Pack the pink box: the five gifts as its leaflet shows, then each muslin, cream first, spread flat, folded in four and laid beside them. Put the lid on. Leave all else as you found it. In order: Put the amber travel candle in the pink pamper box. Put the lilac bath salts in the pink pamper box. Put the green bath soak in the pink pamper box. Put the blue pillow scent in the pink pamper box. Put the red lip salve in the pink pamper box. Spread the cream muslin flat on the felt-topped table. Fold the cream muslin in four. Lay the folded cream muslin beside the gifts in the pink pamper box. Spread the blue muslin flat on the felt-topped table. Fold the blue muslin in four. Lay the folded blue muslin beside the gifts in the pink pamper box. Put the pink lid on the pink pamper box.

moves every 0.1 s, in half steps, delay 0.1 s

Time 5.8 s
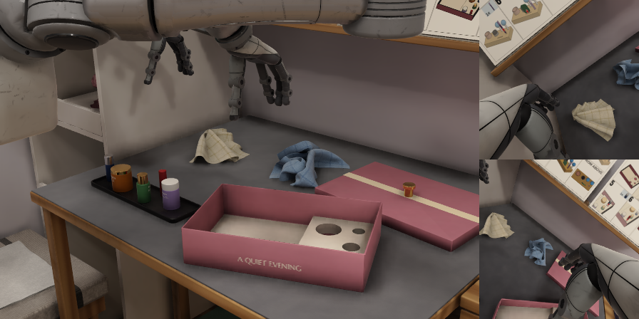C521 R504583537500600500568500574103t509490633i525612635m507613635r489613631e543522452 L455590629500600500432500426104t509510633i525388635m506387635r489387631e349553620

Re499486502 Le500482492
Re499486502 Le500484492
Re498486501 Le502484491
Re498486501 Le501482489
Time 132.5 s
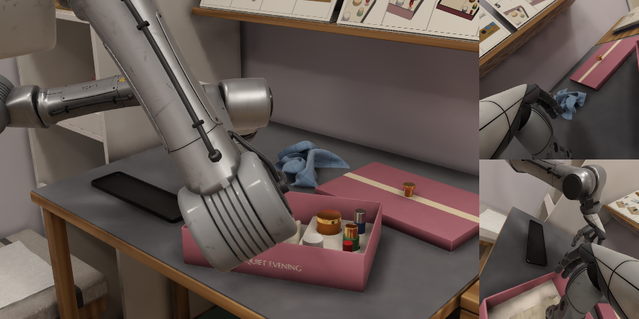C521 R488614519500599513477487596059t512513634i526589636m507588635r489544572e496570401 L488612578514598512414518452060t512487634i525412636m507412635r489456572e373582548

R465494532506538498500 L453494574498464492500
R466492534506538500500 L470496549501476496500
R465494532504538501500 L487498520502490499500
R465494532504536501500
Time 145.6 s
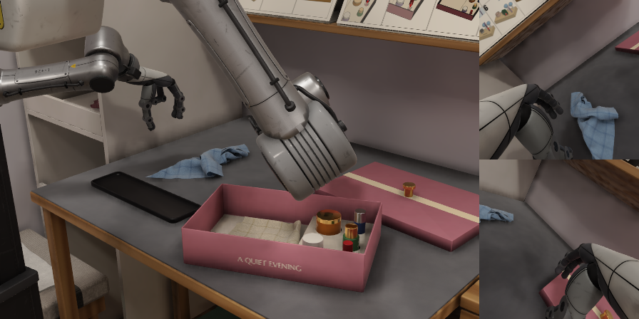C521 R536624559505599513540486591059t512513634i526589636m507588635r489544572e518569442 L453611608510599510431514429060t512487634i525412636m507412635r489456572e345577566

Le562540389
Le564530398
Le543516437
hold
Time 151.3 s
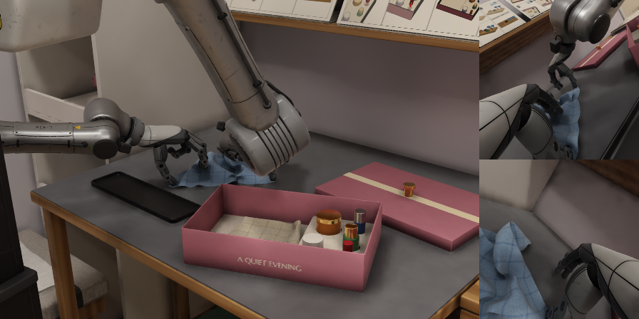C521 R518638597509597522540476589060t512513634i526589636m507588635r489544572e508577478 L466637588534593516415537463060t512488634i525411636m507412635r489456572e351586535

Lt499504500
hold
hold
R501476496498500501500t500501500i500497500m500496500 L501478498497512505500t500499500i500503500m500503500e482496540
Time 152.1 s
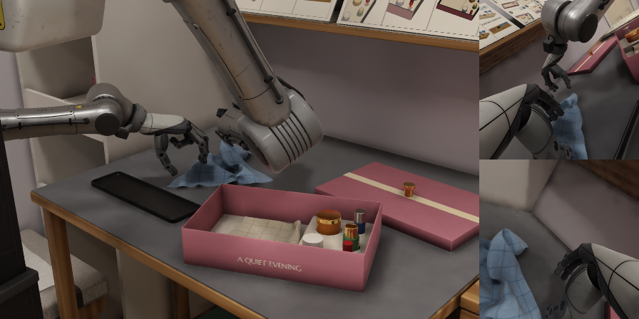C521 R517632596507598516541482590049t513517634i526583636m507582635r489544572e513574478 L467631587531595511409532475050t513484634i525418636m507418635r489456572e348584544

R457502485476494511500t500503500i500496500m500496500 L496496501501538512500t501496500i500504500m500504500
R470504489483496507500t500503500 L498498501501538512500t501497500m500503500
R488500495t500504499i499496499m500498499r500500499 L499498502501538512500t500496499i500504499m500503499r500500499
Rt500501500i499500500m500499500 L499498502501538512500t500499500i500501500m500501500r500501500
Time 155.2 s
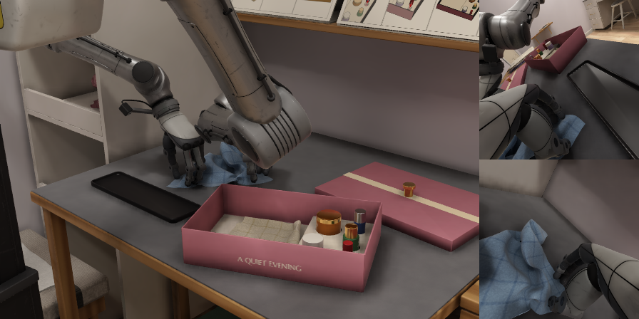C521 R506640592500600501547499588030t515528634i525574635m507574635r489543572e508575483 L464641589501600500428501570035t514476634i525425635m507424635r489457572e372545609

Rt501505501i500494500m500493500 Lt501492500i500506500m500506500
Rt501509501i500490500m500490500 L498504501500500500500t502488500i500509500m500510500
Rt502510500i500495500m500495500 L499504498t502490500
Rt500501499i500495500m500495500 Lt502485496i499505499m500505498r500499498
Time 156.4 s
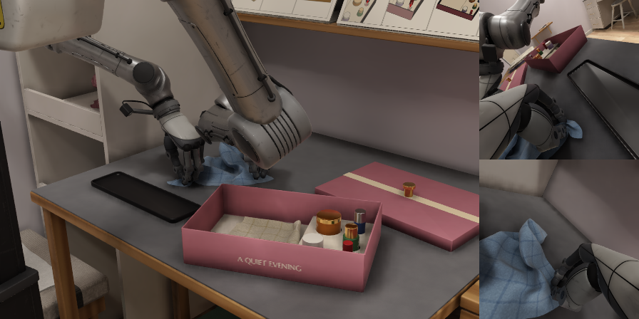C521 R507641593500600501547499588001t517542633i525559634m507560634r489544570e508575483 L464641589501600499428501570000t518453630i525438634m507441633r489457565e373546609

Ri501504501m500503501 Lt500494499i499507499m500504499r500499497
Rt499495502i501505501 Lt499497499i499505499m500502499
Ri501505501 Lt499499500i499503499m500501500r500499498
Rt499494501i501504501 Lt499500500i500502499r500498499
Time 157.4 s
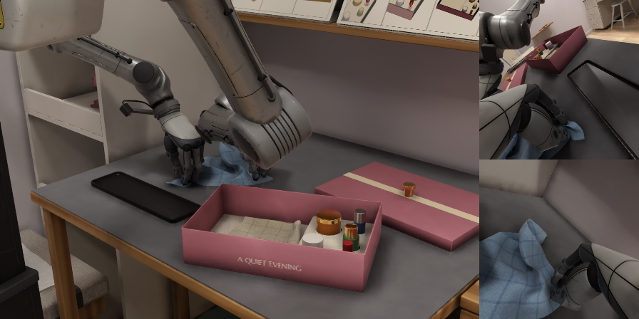C521 R507640592500600501547499588004t517541634i526561635m507561635r489543571e509575483 L464641589501600499428501570000t518456632i525440635m507441634r489455563e373546609

Rt501505500i500495500m500496500 Lt500494498
Ri500495500m500496500 Lt500494498i500504499r499499499
Rt501506500i500495499m500495500 Lt500494498i500505499m500503499
Rt501507499i500495499m500495500 Lt500494498
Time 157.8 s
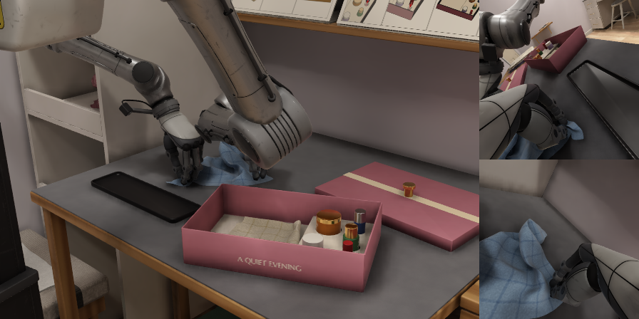C521 R507640592500600501547499588000t517543635i526556636m507556635r489543571e509575483 L463641589500600500428501570000t518455633i525440635m506441634r489454561e372546609

Rt501505499i499498500m500500499 Lt500494498r500500499
Rt501509497i498496499m500498498r500500499 Lt500493498m500504498
R495482505504498499500t502514495i497493497m500495497r500500497 L496478499500496500500t500493498i499505498
R491448515509496496500t502516494i498493497 L490446503500490500500t500493497
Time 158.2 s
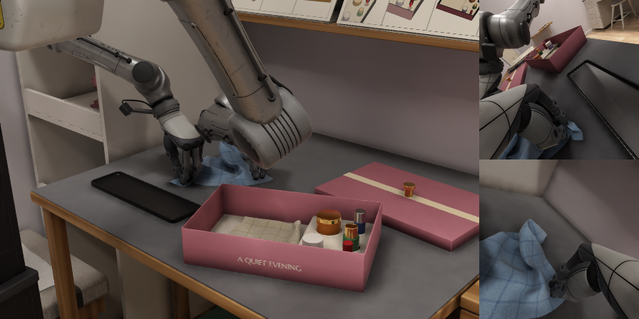C521 R507640592500600501547499588000t517544636i526554636m507554635r489543571e509575483 L464641589500600500428501570000t518455633i526441635m506442634r489453560e372546609

R484422525513492493500t502515495m499494498r500500497 L485422504500484500500t500493497
R480416532513488493500t502514495r500500497 L480416503500478500500t500493497
R474416542513484494500t501514495r500500497e520482530 L476416504500474500500t500492498
R472418549512482497500t500500499i499500500m500502501r500501497e523478539 L475418509500470500500t500492498
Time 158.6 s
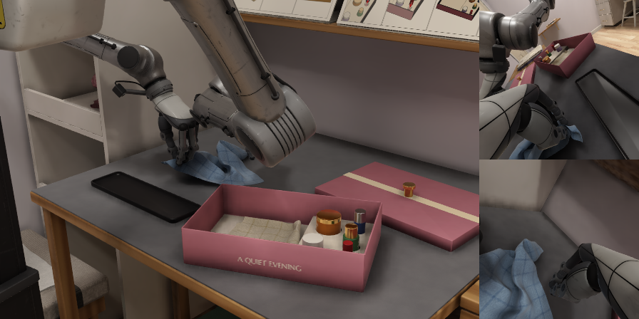C521 R504627598504600508541491591000t518546635i527554636m507552635r489543567e510574484 L461627591500600500421500562000t518455633i526441635m506442634r489454560e363540613

R469420554512482497500r500501501e520476544 L475420509500466500500t500492498
R467418556512480497500m500502500r500500503 L475420509500464500500t500493497
R467418556512480497500t500504499i499498499m500500499r500500504 L473420509500466500500t500493497
R467418554512480497500t501505499m500499499 L473420509500466500500t500493497
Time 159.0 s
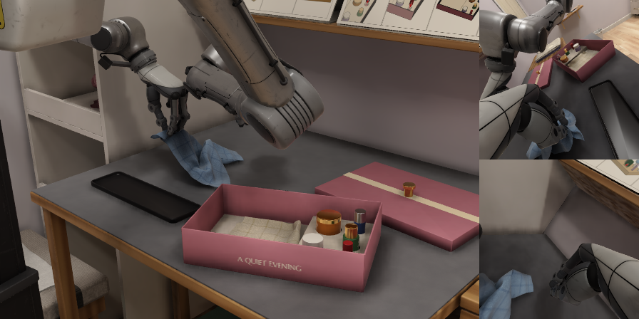C521 R498610609505598517529482594000t517544635i526555636m506554635r489544567e514570492 L456610593500600501409500542000t518455633i526441635m506442634r489454560e350537612

R467424554512482497500t501506499r499500500 L475424509500466500500t500492498
R465432555512480499500t501505499r500500499 L480432509500466500500t500492498
R461440556510480499500t500504499 L482440511500464500500t500492498
R459446556508480500500t500503499e503464559 L482448511500462500500t500493497
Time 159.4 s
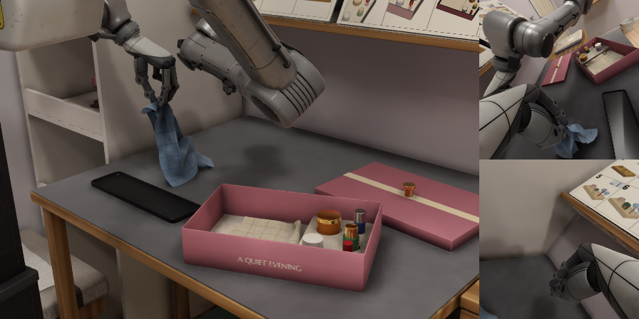C521 R490595622504597526515474595000t518546635i526556636m506554635r489544568e516564502 L451594596500600501402500518000t518455633i526441635m506442634r489454560e339535610

R458452559508480500500i499498499m500499500r500500501e501462560 L482452511500464500500t500492497
R455454557508478500500 L484454510500464500500t500492497
R455454557508478500500 L486454510500464500500t500492497
R457452557508480500500r500500501 L486454510500464500500t500492497
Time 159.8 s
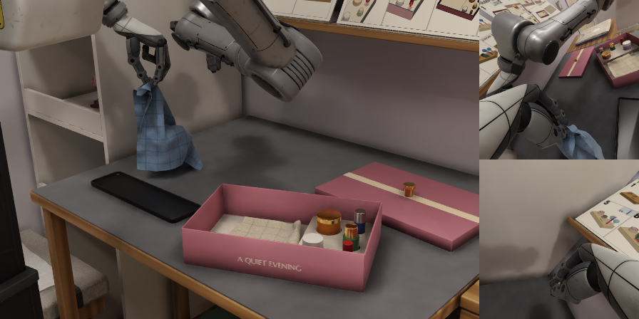C521 R481585635500595531500469595000t518545635i526556636m507554635r489544568e516557514 L447584599501600500400501491000t518455633i526441635m506442634r489454560e334536608

R468462542506484500500 L489466507500472500500t500492497
R486482516 L494484502t500492497
R498496501 Lt500492497
R501498496 L503498495502500501500t500492497
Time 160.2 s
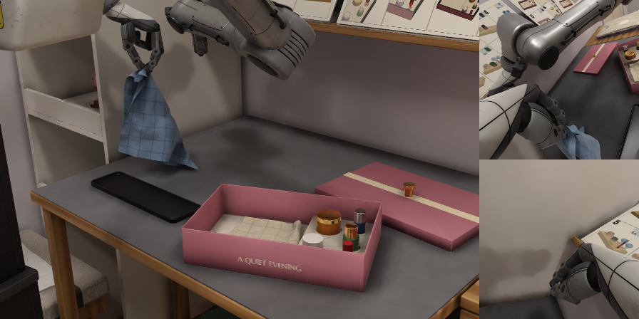C521 R474578644497594534490466593000t518545635i526556636m507554635r489544569e514551523 L444578601501600500404501472000t518455633i526441635m506442634r489454560e333537607

Lt500492497
Lt500492497
L499500498t500492497
Lt500492497
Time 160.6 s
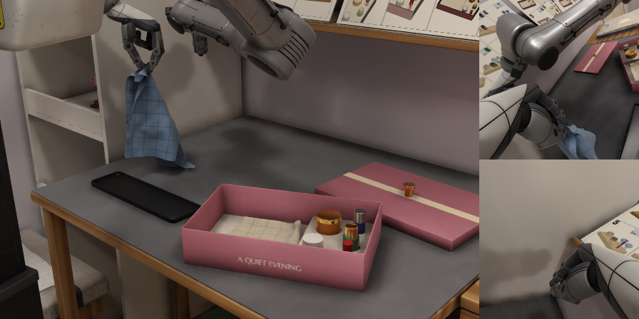C521 R474578644497594535490465593000t518545635i526556636m507554635r489544569e514551523 L445577601501600501404501472000t518455633i526441635m506442634r489454560e333537607

Lt500492497
R503498495 Lt500492497
L501498496t500492497
Lt500492497
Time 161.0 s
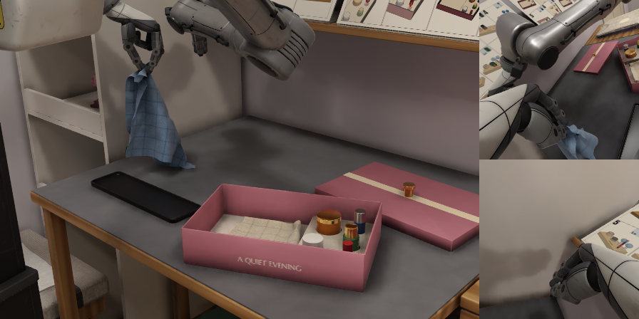C521 R474578644497594535490465593000t518545635i526556636m507554635r489544569e514551523 L445578601501600501404501472000t518455633i526441635m506442634r489454560e333537607

L501500496t500492497
Lt500492497
Lt500492497
Lt500492497
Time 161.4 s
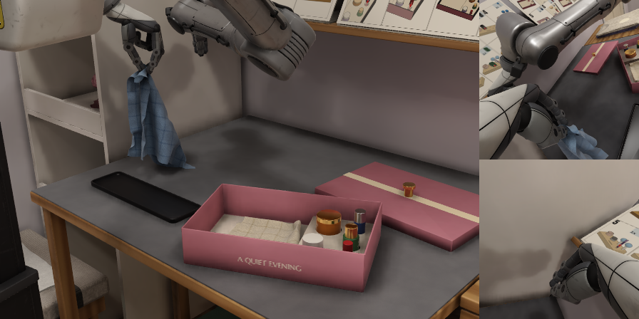C521 R474578644497594535490465593000t518545635i526556636m507554635r489544569e514551523 L445578600501600501404501472000t518455633i526441635m506442634r489454560e333537607

Lt500492497
Lt500492497
Lt500492497
R509502481498502501500t500501500i500499500m500502500 Lt500492497
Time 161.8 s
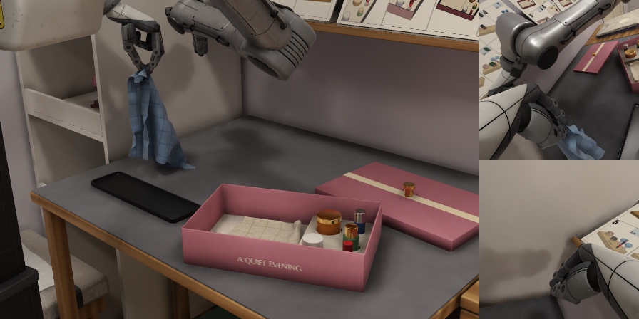C521 R474578644497594535490465593000t518545635i526556636m507554635r489544569e514551523 L445578600501600501404501472000t518455633i526441635m506442634r489454560e333537606

R527512447496506501500t498491500i501510501m501512501r500500501 Lt500492497
R545520420496508501500t497480500i501519501m500521501r500499502 Lt500492497
R555524409494508500500t496475499i500524500m500524500e543522427 Lt500492497
R555524409494510500500t497480499i499516499m500518499e543514427 Lt500492497
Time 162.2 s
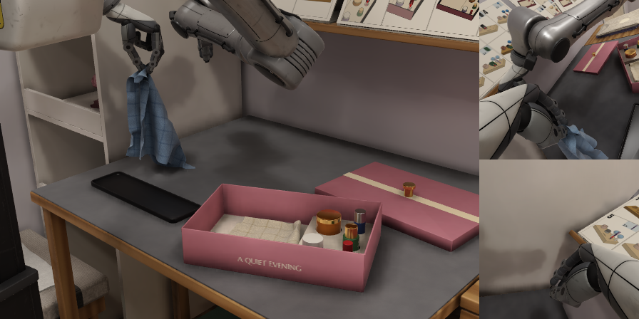C521 R479580635497594533493467594010t516538635i526564637m507565636r489544570e519555515 L445578601501600500404501472000t518455633i526441635m506442634r489454560e333537606

R553524411494510500500i499511499m500511499 Lt500492497
R549526413492510500500 Lt500492497
R547528411492508500500m500502500 Lt500492497
R540534409492508500500 Lt500492497
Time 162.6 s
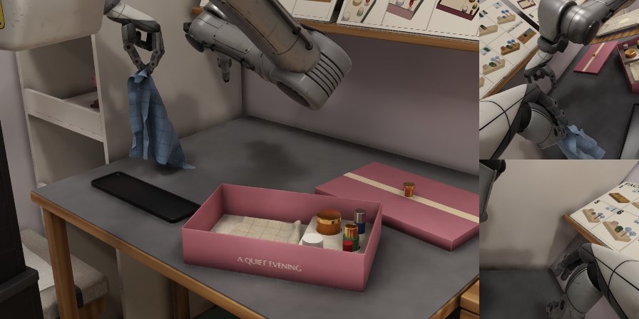C521 R490585617500596529500471596048t513519634i526583636m507583635r489543571e527558498 L445578600501600501404501472000t518455633i526441635m506442634r489454560e333537606

R529542407492506500500 Lt500492497
R517550409494504500500 Lt500492497
R508554411494502500500 Lt500492497
R501558411492502502500e498514424 Lt500492497
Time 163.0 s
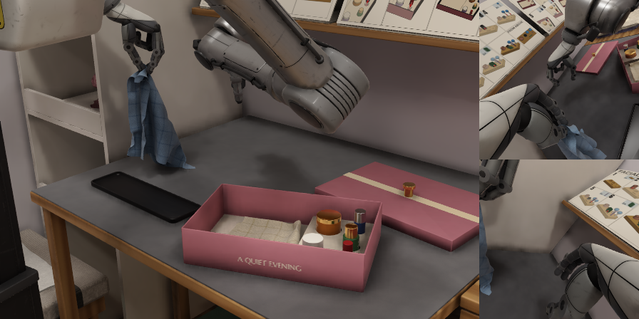C521 R497594598501597525504475597049t513518634i526584636m507584635r489543571e530562480 L445578600501600501404501472000t518455633i526441635m506442634r489454560e333537606

R500558413492504500500e497510424 Lt500492497
R500558413494504500500 L499498498t500492497
R500558413494502500500 Lt500492497
R501546427494502502500 Lt500492497
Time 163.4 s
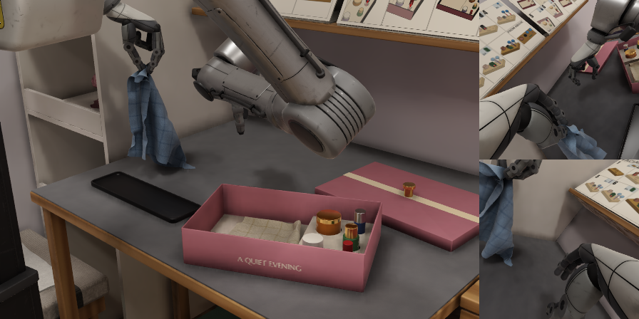C521 R497606580501598520506480598049t513518634i526584636m507584635r489543571e528565463 L445578600501600501404501472000t518455633i526441635m506442634r489454560e333537606

R500524461 Lt500492497
Lt500492497
Lt500492497
Lt500492497
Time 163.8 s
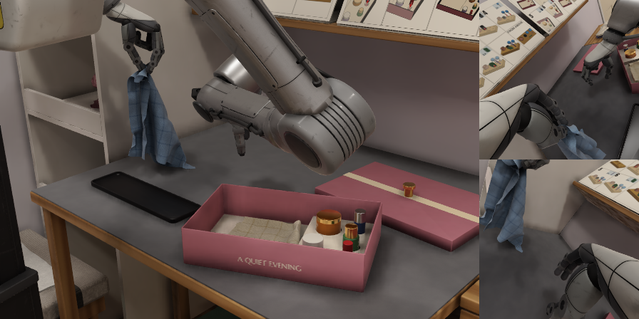C521 R497612570501598518507482598049t513518634i526584636m507584635r489543571e526566454 L445578600501600501404501472000t518455633i526441635m506442634r489454560e333537606

Lt500492497
Lt500492497
Lt500492497
Lt500492497
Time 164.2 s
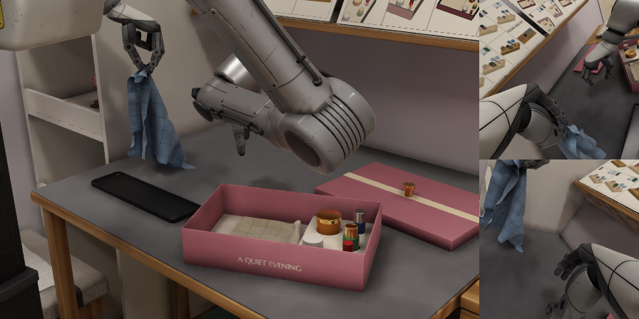C521 R497613570501598517507483598049t513518634i526584636m507584635r489543571e527566454 L445578600501600501404501472000t518455633i526441635m506442634r489454560e333537607

Lt500492497
Lt500492497
Lt500492497
Lt500492497
Lt500492497
R494498500501500502500t500503500i500497500m500498500 Lt500492497
R473502507502508514500t501505500i500494500m500495500 Lt500492497
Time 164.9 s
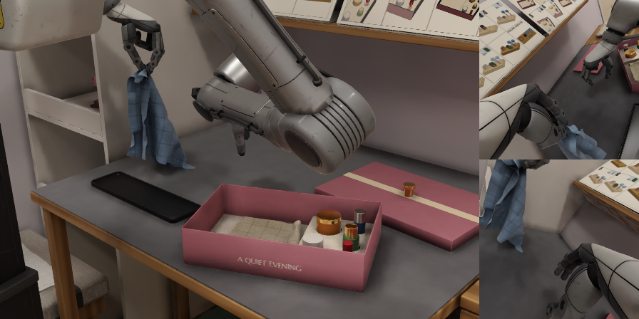C521 R497612570501598517507483598049t513518634i526584636m507584635r489543571e527566454 L445578600501600501404501472000t518455633i526441635m506442634r489454560e333537606

R453504517505516528500t501505500 Lt500492497
R444506521507520533500t501504500i500495500m500495500 Lt500492497
R441506520507520533500t500501500i500498500m500499500 Lt500492497
R441506520507520533500t500507499i500496499m500497499r500501499 Lt500492497
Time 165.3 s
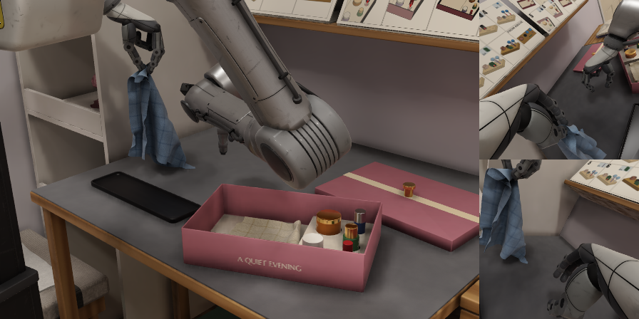C521 R487614574484596521521483596038t514523634i526577636m507578635r489543571e519572455 L445578600501600501404501472000t518455633i526441635m506442634r489454560e333537607

R441506520507520533500t500500501i500499500m500499500r500501500e438534506 Lt500492497
R443506519507518533500t500501500i500499500e435532505 Lt500492497
R443508519507518535500t500506499i500497500m500496500r500500499e426532503 Lt500492497
R441508518505520536500t500500499i500501500m500499500r500499500e420530503 Lt500492497
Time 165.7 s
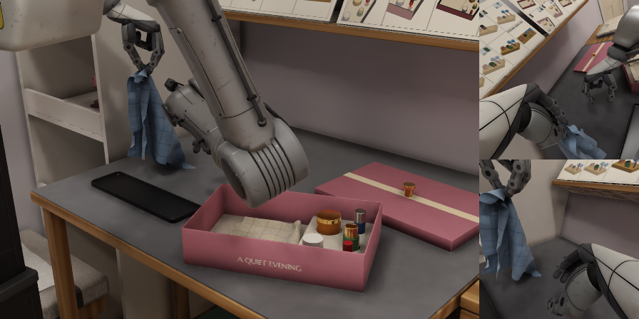C521 R474615579464589528538486591034t514525634i526575636m507577635r489544571e505579456 L445578600501600501404501472000t518455633i526441635m506442634r489454560e333537607

R441508518505520534500t500499500 Lt500492497
R441508520507520533500r500500501 Lt500492497
R441510520507520533500 Lt500492497
R441508518507520533500 Lt500492497
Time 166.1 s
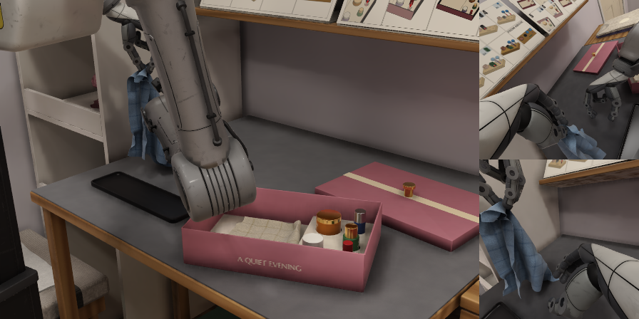C521 R461616584447576538553495584034t514526634i526576635m507576635r489543571e488585456 L445578600501600501404501472000t518455633i526441635m506442634r489454560e333537607

R443510517506520531500 Lt500492497
R447514520505514526500 Lt500492497
R452518523504510515500 Lt500492497
R459522523502506508500 Lt500492497
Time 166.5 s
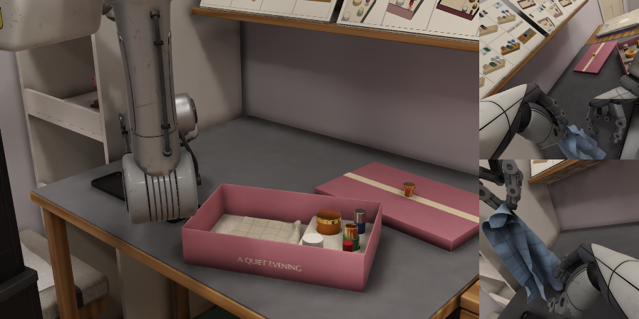C521 R449619589438563547563504578034t514525634i526576636m507576635r489544571e469587457 L445578600501600501404501472000t518455633i526441635m506442634r489454560e333537607

R462524522 Lt500492497
R467524523e473500532 Lt500492497
R469522523e487500530 Lt500492497
R481514513e495500520 Lt500492497
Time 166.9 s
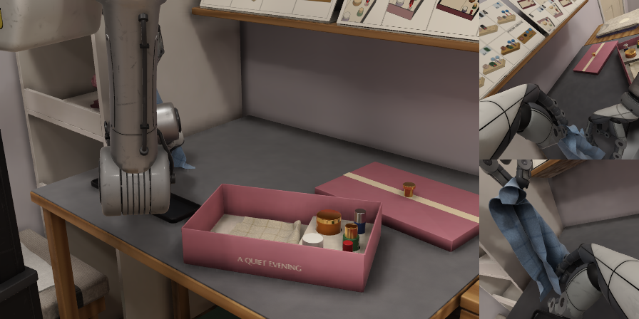C521 R441624594438562548564505576034t514525634i526576636m507576635r489544571e459587462 L445578600501600501404501472000t518455633i526441635m506442634r489454560e333537607

Re498498507 Lt500492497
Lt500492497
Lt500492497
Lt500492497
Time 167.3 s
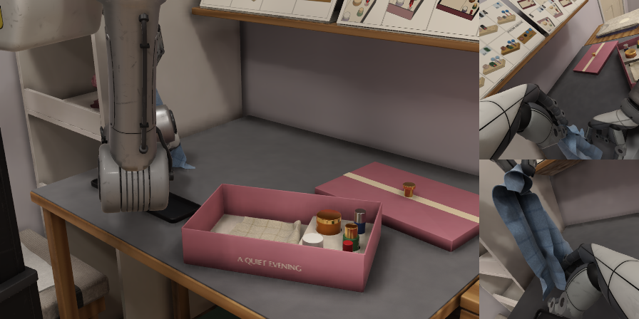C521 R439625596438562548564505576034t514525634i526576636m507576635r489544571e458587464 L445578600501600501404501472000t518455633i526441635m506442634r489454560e333537607

Rt500502500i500498500m500499500 Lt500492497
R504498501t501505500i500494500m500495500 Lt500492497
R507498502t501508500i500491500m500492500 Lt500492497
R507498502t501509500i500495500m500490500 Lt500492497
